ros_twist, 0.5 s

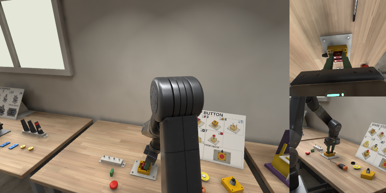R 424 269 43, -6 32 -94, -98 -18 0, 27. Base. Camera -84 42 638, 85 40 -34, 43 -90 0

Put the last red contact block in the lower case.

twist: {linear: {x: -0.001, y: 0.000, z: 0.000}, angular: {x: -0.01, y: 0.00, z: 0.00}}
gripper: {position: 0.042}
cmd_vel: {linear: {x: 0.000, y: 0.000}, angular: {z: 0.000}}
